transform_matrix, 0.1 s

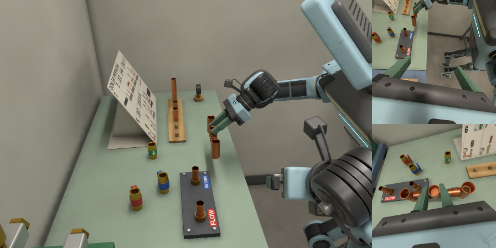R 545 -157 156, 76 11 -65, 14 -99 -1, 27. L 418 288 309, -8 -74 -67, -99 10 0, 110. Base. Camera 620 707 698, 2 -86 -52, -100 0 -3
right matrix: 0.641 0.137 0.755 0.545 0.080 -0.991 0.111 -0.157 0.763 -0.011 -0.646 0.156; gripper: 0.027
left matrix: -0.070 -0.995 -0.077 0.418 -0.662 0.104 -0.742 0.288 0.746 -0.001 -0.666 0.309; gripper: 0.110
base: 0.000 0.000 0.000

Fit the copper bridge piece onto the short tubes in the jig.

right matrix: 0.640 0.148 0.754 0.548 0.088 -0.989 0.120 -0.102 0.763 -0.010 -0.646 0.161; gripper: 0.000
left matrix: -0.070 -0.995 -0.076 0.417 -0.661 0.104 -0.743 0.288 0.747 -0.002 -0.665 0.309
